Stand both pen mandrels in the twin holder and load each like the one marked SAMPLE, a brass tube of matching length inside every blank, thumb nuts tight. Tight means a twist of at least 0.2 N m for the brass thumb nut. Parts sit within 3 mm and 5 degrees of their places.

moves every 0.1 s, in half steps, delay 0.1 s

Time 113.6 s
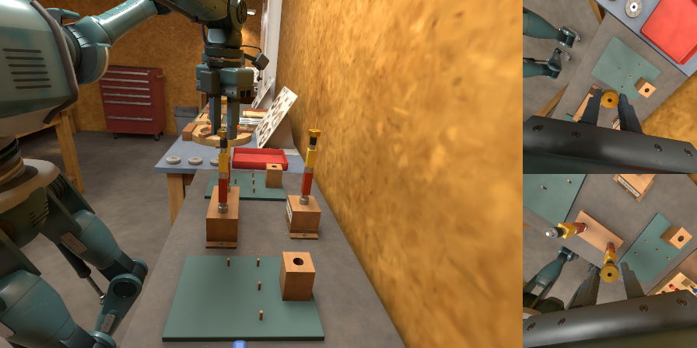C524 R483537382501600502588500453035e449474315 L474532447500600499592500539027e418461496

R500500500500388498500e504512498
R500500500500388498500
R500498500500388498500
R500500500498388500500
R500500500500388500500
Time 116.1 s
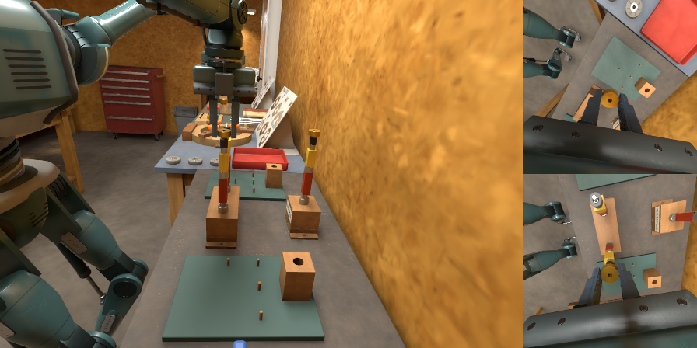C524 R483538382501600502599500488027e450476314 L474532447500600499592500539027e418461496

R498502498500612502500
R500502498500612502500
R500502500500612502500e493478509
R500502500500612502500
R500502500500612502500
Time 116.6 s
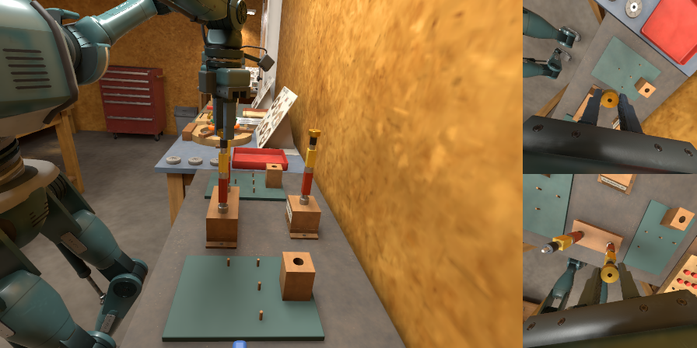C524 R483538382501600502540501408027e448470316 L474532447500600499592500539027e419461496

R500502500500612502500
R500502500500612502500e491476511
R500502500500612502500
R500502500500612502500
R500502500502610502500
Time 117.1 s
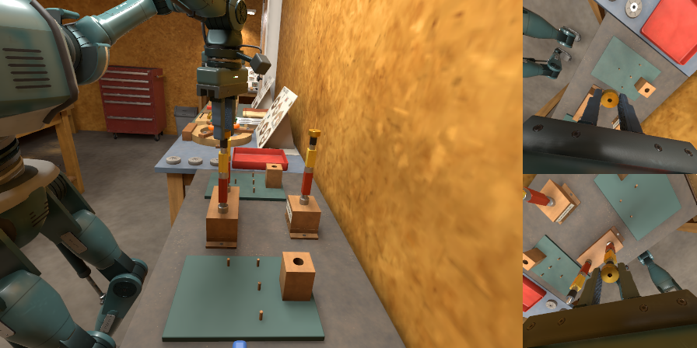C524 R483538382501600501441501420027e445464319 L474532447500600499592500539027e419461496

R500502500500610502500e485472517
R500502500500612502500
R500502500500614502500
R500502498500612502500
R500502498500604502500
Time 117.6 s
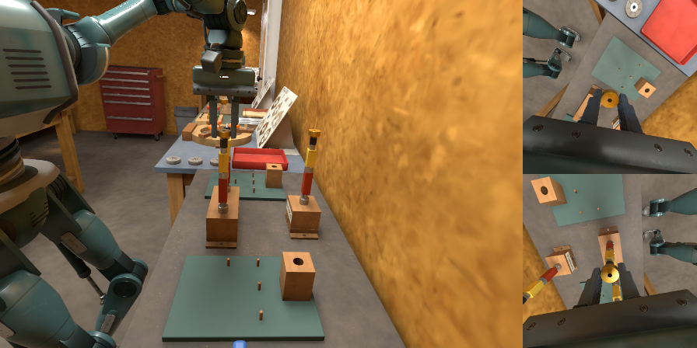C524 R483538382501600502401501510027e441457324 L474532447500600499592500539027e418461496

R500502498500566502500
R500502500
R500502500500504500500
hold
hold
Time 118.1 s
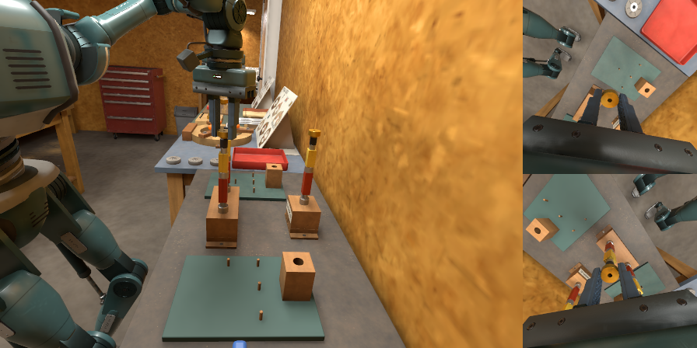C524 R483538382501600502408500539027e440455326 L474532447500600499592500539027e418461496

R500502500498454500510
R500502500500412500509
R502500500500394498500
R500498500500394498500
R498500500500394498500
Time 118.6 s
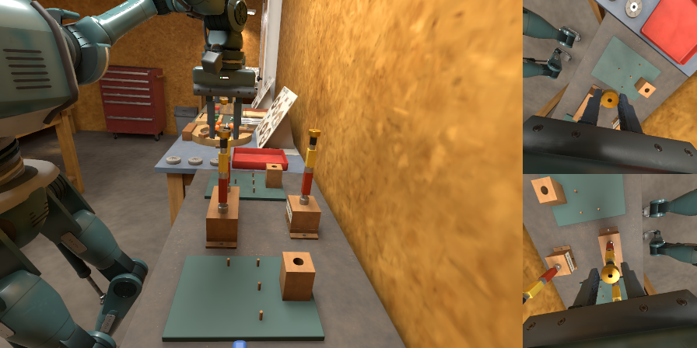C524 R483538381501600501405501470036e443460321 L474532447500600499592500539027e418461496

R500500500500396498500
R500500500500394498500e509520489
R500500500500396500500
R500500502500396500500
R500500500500396498500
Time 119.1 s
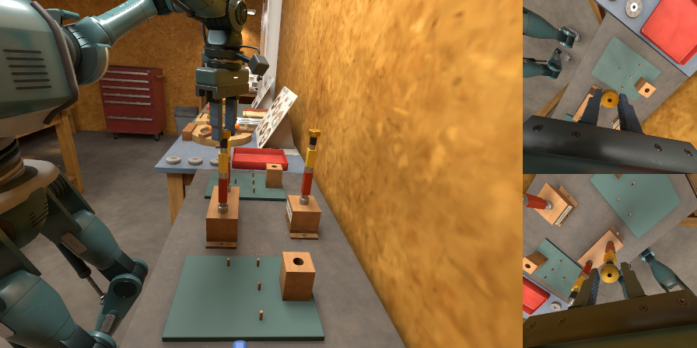C524 R483538382500600502472502404036e446467318 L474532447500600499592500539027e418461496

R500500500500396498500
R500500500500396498500e507518491
R500500500500396498500
R500500500500396498500
R500500500500394500500
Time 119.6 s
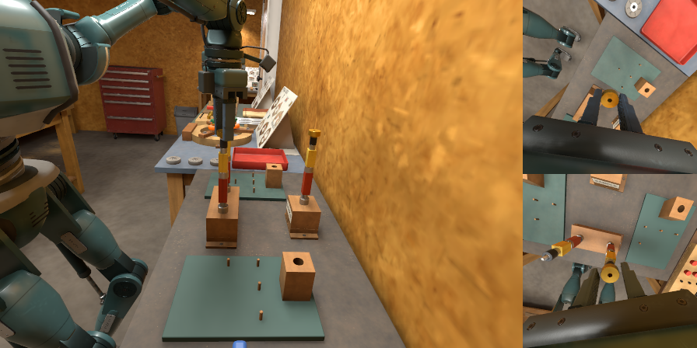C524 R483538382501600501563501423036e448473315 L474532447500600499592500539027e418461496

R500500500500394500500e506516496
R500500500500396498500
R500500500500396498500
R500500500500396498500
R500500500500394498500
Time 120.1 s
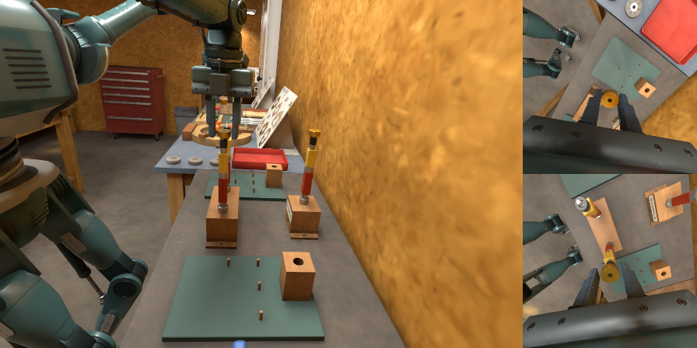C524 R483538381501600502600499509036e450478314 L474532447500600499592500539027e418461496

R500500500500394500500e504512500
R500502500500394500500
R500500502500394498500
R500500500500396498500
R500500500500396498500
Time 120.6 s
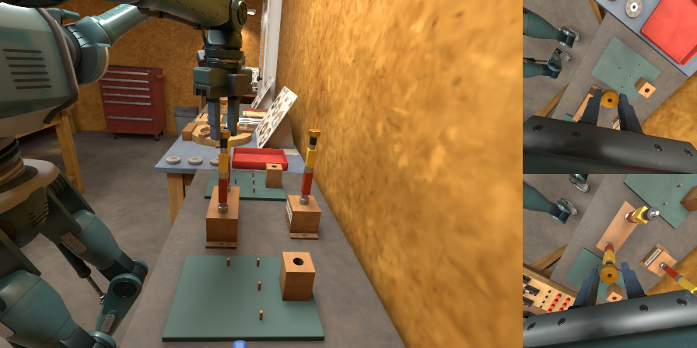C524 R483538382501600502548498588036e451482313 L474532447500600499592500539027e418461496

R500500500500396498500e502508500
R500500500500394498500
R500500500500394498500
R500500500500396498500
R500500500498410498485
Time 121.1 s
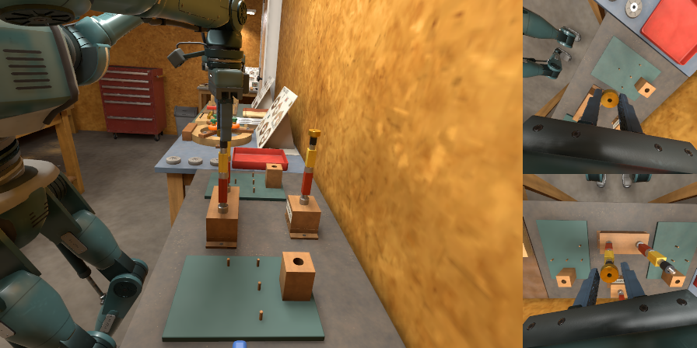C524 R483538382501600502454498589036e452485313 L474532447500600499592500539027e418461496

R500500500498484500500e500496502
R500500500500566502500
R500500500500604502500
R500500500500612502500
R500500500500612502500e496484502
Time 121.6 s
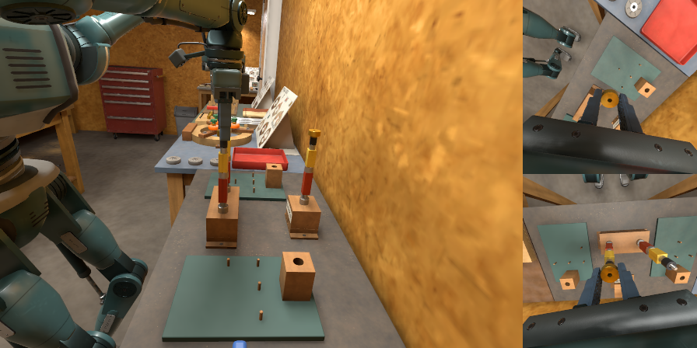C524 R483538382501600501499499600027e452484313 L474532447500600499592500539027e419461496

R500500500502614502500
R500500500502612502500
R500500500500612502500
R500500500500612502500e494480502
R500500500500612500500
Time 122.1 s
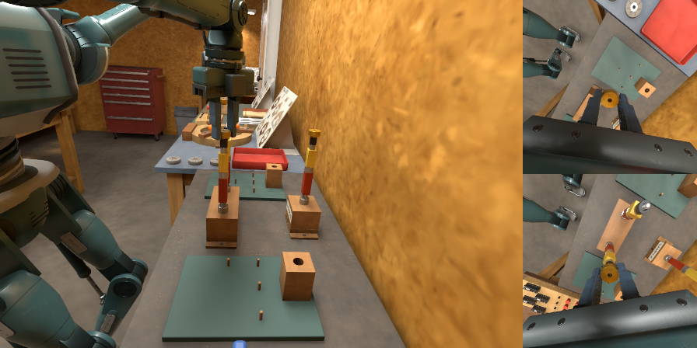C524 R483538382500600502586499550027e451479314 L474532447500600499592500539027e419461496

R498500500500612500500
R500500500500612502500
R500500500500612502500
R500500500500610502500e492478507
R498500500500612502500
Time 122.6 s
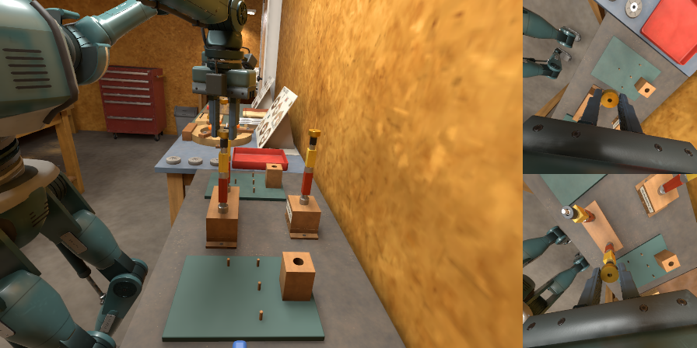C524 R483538382501600502587500451027e449475315 L474532447500600499592500539027e418461496

R500500500500612502500
R500500500500612502500
R500500500500612502500e493478509
R500502500500612502500
R500502500500612502500
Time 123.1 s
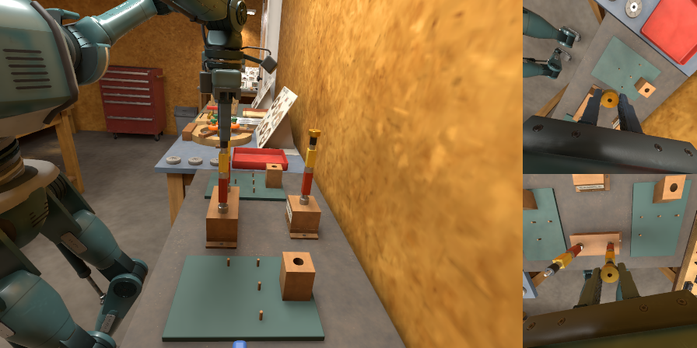C524 R483538382501600501501501400027e447469317 L474532447500600499592500539027e418461496

R500502500500612502500e489474511
R500502500502612502500
R500502500500612502500
R500502500500612502500
R500502498500612502500
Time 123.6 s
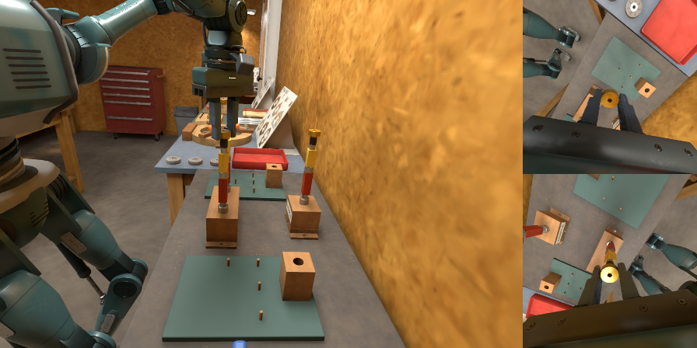C524 R483538382501600502414501449027e444463320 L474532447500600499592500539027e419461496

R500502498500612502500
R500502498500612502500e484470523
R500502500500604502500
R500502500500566502500
hold
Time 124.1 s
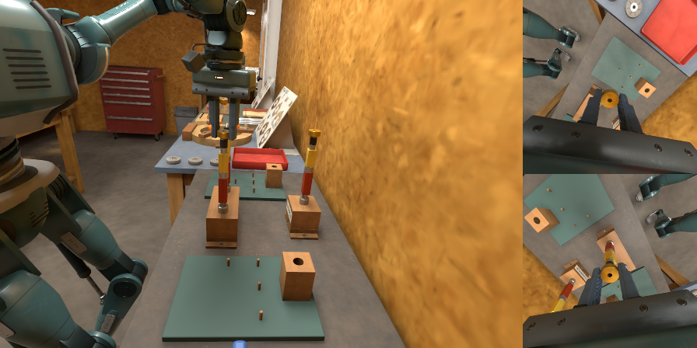C524 R483538382501600502407500536027e441456325 L474532447500600499592500539027e419461496

hold
R500502500500500500500
hold
hold
R500502500500452500510
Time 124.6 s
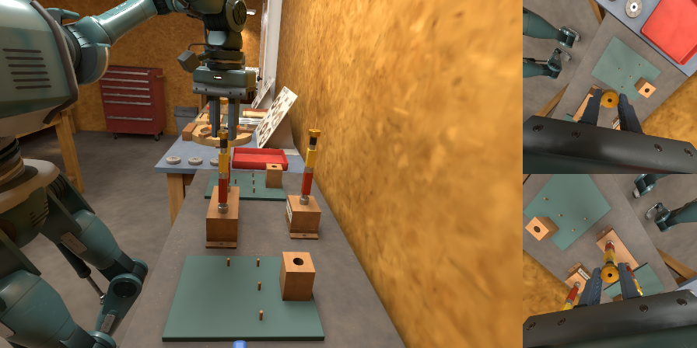C524 R483538382501600502407500538027e441456325 L474532447500600499592500539027e418461496

R500502500500406500509
R500500500500388498500
R500498500500386498500
R500498500500386498500
R500500500500388498500
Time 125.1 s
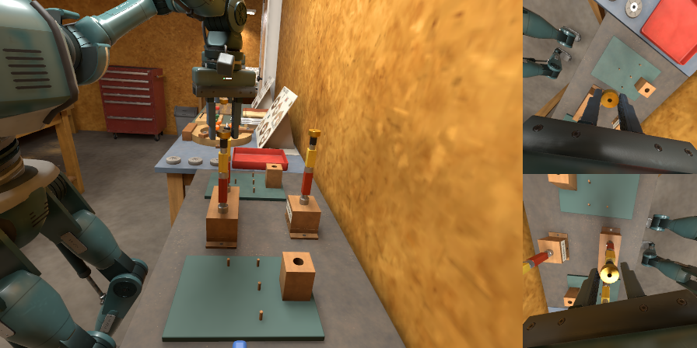C524 R483538382501600502417501445036e445463320 L474532447500600499592500539027e418461496

R500500500500388498500
R500500500500388498500
R500500500500390498500e507518491
R500500500500388498500
R500500500500388498500
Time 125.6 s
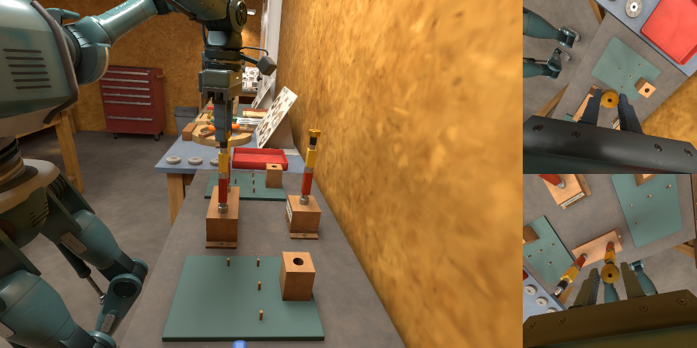C524 R483538382501600502505502400036e447469316 L474532447500600499592500539027e418461496

R500500500500386498500
R500500500500388498500
R500500500500388498500e506516496
R500502500500388498500
R500500500500388498500
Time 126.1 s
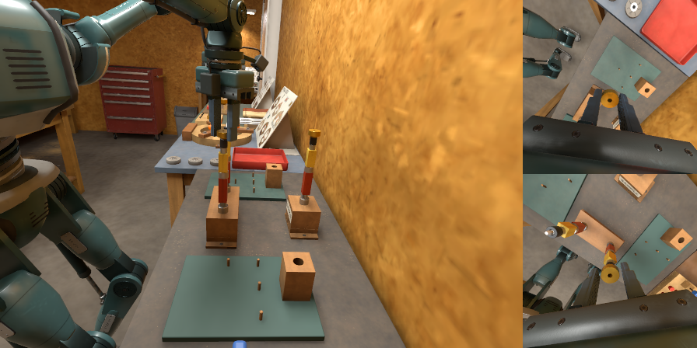C524 R483538381501600502589500455036e449475314 L474532447500600499592500539027e418461496

R500500500500388500500
R500500500500388498500
R500500500500388498500e504512500
R500500500500390498500
R500500502500388498500
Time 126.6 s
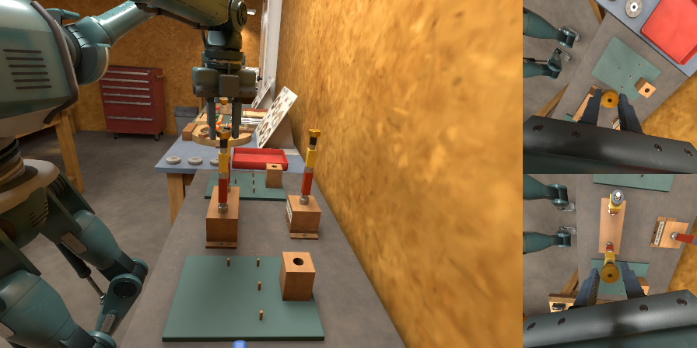C524 R483538381501600502584498554036e451480313 L474532447500600499592500539027e418461496

R500500500500388498500
R500500500498386498500e504512500
R500500500498388498500
R500500500500388498500
R500502500500388500500
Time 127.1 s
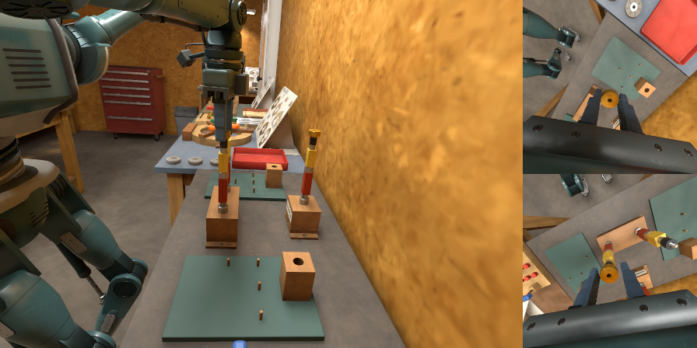C524 R483538382501600502495499600036e452484313 L474532447500600499592500539027e418461496

R500500500500388500500e502508500
R500500500500404498486
R500498500500482498500
R500500500500564500500
R500500500500604502500
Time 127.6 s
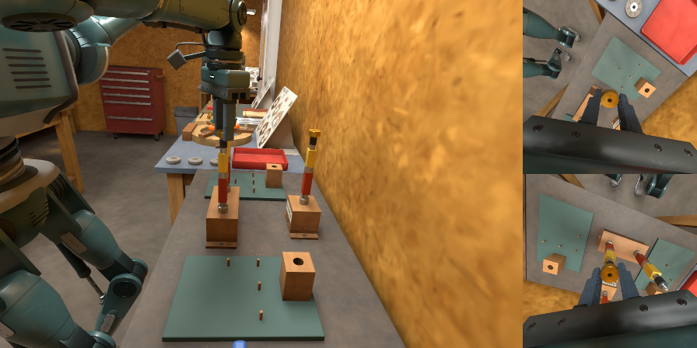C524 R483538381501600502459499591027e452485313 L474532447500600499592500539027e419461496

R500500500500612502500e496484502
R500500500500614502500
R498500500500614502500
R498500500500612502500
R500500500502612502500e496484502
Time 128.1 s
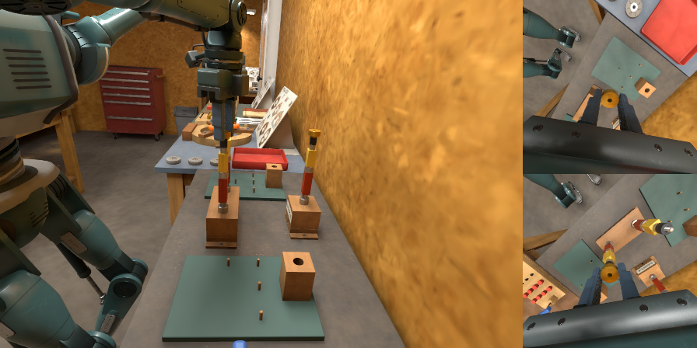C524 R483538381501600501558498581027e451482313 L474532447500600499592500539027e418461496

R500500500502612502500
R500502500502612502500
R500502500500612502500
R500502500500612502500e494480506
R500502500500612502500
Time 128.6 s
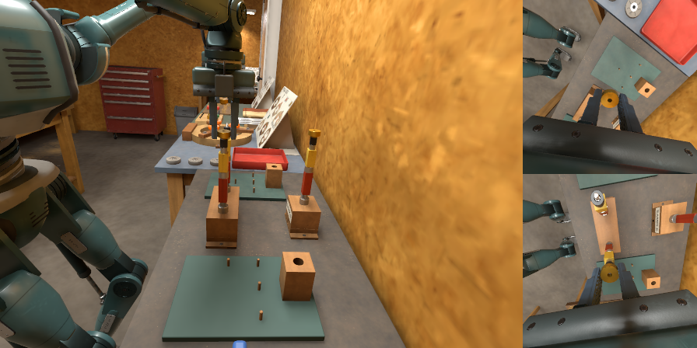C524 R483538381501600501600499491027e450477314 L474532447500600499592500539027e418461496

R500502500500610502500
R500502500502612502500
R500502500502614502500e492478507
R500502500500612502500
R500502500500612504500
